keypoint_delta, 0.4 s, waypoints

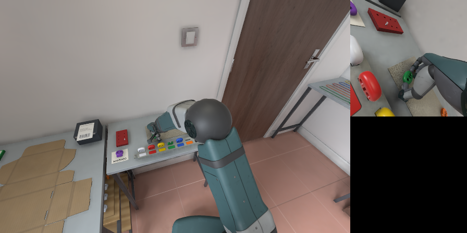R -118 682 537, 9 99 8, -62 0 78, 22, tips 17 20 107, 17 73 108, 6 43 75. Base. Head 7 44. Camera 683, 0 69 72, 100 0 0

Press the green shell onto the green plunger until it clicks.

R498502492512496525511496512t500502499i501495499m501500497
